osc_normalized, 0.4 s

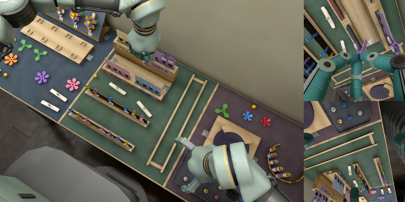R 365 -219 199, 6 17 -98, -62 78 9, 135, tips 0 -76 146, 65 37 147, -65 38 146. L 570 70 225, -1 1 -100, 100 1 -1, 3, tips 0 19 144, 4 2 145, -5 1 145. Base. Camera 224 -139 897, 32 16 -93, 51 -86 3

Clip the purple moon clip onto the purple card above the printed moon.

[0.002, -0.001, -0.001, 0.000, 0.000, 0.000, -0.91, 0.000, 0.000, 0.000, 0.000, 0.000, 0.000, 0.000, 0.000, 0.000, 0.282, -0.033, 0.006, 0.000, 0.000, 0.000, 0.62, 0.000, 0.000, 0.000, 0.000, 0.000, 0.000, 0.000, 0.000, 0.000, 0.000, 0.000, 0.000]
